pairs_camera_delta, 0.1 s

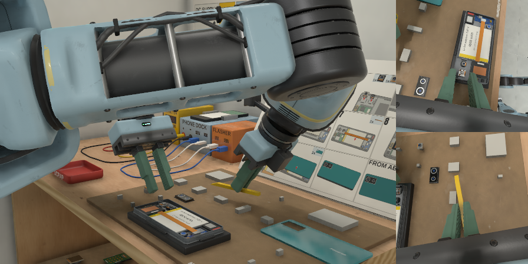R 79 95 869, -42 73 53, 67 -14 73, 7. L -68 92 829, 34 89 -29, -80 12 -59, 22. Base. Camera 1122, 0 -98 -21

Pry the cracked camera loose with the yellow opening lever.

R: position x=-21 y=-20 z=-29 rotation rx=-3.8 ry=+3.6 rz=-3.1 grip=-7 | L: position x=+0 y=+0 z=+0 | base forward=+0 left=+0 turn_left=+0.0
